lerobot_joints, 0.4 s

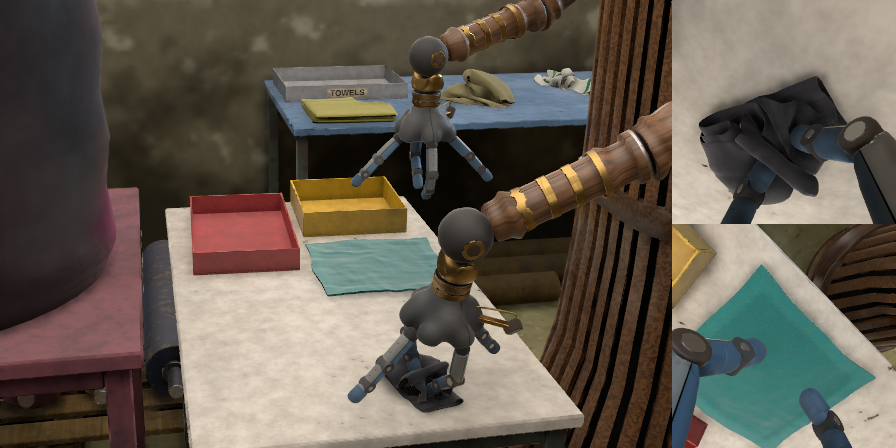R joints -38 -43 23 114 16 -74 -73, 246 -328 162, 0 0 -100, 2 100 0, 49, tips 0 -35 179, 146 0 157, 0 34 178, -146 0 157. L joints -48 -20 38 80 29 -58 -69, 401 252 32, 10 -24 -96, -37 89 -26, 24, tips 0 21 179, 145 0 159, 0 -22 179, -141 0 162. Torso joints 773. Base. Camera 815 1563 808, -18 -92 -35, -98 19 1
{"right_j1.pos": -37.6, "right_j2.pos": -42.8, "right_j3.pos": 22.9, "right_j4.pos": 113.8, "right_j5.pos": 15.9, "right_j6.pos": -74.1, "right_j7.pos": -73.0, "right_grip.pos": 25, "right_thumb_x.pos": 0.0, "right_thumb_y.pos": -34.5, "right_thumb_z.pos": 179.0, "right_index_x.pos": 146.0, "right_index_y.pos": 0.0, "right_index_z.pos": 157.5, "right_middle_x.pos": -0.3, "right_middle_y.pos": 34.2, "right_middle_z.pos": 178.5, "right_ring_x.pos": -146.1, "right_ring_y.pos": 0.0, "right_ring_z.pos": 157.4, "left_j1.pos": -47.6, "left_j2.pos": -19.9, "left_j3.pos": 37.5, "left_j4.pos": 79.8, "left_j5.pos": 29.1, "left_j6.pos": -57.8, "left_j7.pos": -68.9, "left_grip.pos": 12, "left_thumb_x.pos": 0.0, "left_thumb_y.pos": 21.4, "left_thumb_z.pos": 179.0, "left_index_x.pos": 145.0, "left_index_y.pos": 0.0, "left_index_z.pos": 158.6, "left_middle_x.pos": -0.2, "left_middle_y.pos": -22.0, "left_middle_z.pos": 178.8, "left_ring_x.pos": -140.9, "left_ring_y.pos": 0.0, "left_ring_z.pos": 162.1, "t1.pos": 773.1, "forward.pos": 0.0, "left.pos": 0.0, "turn_left.pos": 0.0}

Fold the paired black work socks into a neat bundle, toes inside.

{"right_j1.pos": -37.7, "right_j2.pos": -42.8, "right_j3.pos": 22.9, "right_j4.pos": 113.8, "right_j5.pos": 15.9, "right_j6.pos": -74.1, "right_j7.pos": -73.0, "right_grip.pos": 25, "right_thumb_x.pos": 0.0, "right_thumb_y.pos": -34.9, "right_thumb_z.pos": 178.9, "right_index_x.pos": 147.0, "right_index_y.pos": 0.0, "right_index_z.pos": 157.0, "right_middle_x.pos": -0.3, "right_middle_y.pos": 34.6, "right_middle_z.pos": 178.6, "right_ring_x.pos": -146.3, "right_ring_y.pos": 0.0, "right_ring_z.pos": 157.8, "left_j1.pos": -47.6, "left_j2.pos": -19.8, "left_j3.pos": 36.9, "left_j4.pos": 81.0, "left_j5.pos": 27.3, "left_j6.pos": -59.1, "left_j7.pos": -66.9, "left_grip.pos": 5, "left_thumb_x.pos": 0.0, "left_thumb_y.pos": 13.2, "left_thumb_z.pos": 179.2, "left_index_x.pos": 146.3, "left_index_y.pos": 0.0, "left_index_z.pos": 158.0, "left_middle_x.pos": -0.2, "left_middle_y.pos": -13.3, "left_middle_z.pos": 179.1, "left_ring_x.pos": -145.9, "left_ring_y.pos": 0.0, "left_ring_z.pos": 157.0, "t1.pos": 773.1, "forward.pos": 0.0, "left.pos": 0.0, "turn_left.pos": 0.0}
